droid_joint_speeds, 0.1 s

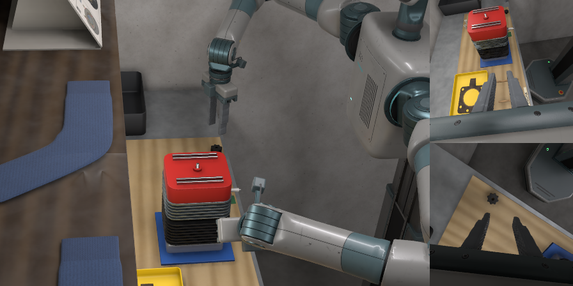R joints 81 69 -105 129 -106 74 -141, 428 -353 147, -1 1 -100, -40 92 1, 50. L joints 77 77 -79 109 -53 68 -68, 501 322 327, 0 -71 -71, -100 0 0, 24. Torso joints 886. Base. Camera 796 1455 1394, -16 -80 -58, -99 15 6

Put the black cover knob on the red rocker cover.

[-0.20, -0.04, -0.10, -0.16, -0.20, -0.23, -0.02, 0.61, 0.00, 0.00, 0.00, -0.01, 0.00, 0.00, 0.00, 0.81, 0.001, 0.000, 0.000, 0.00]
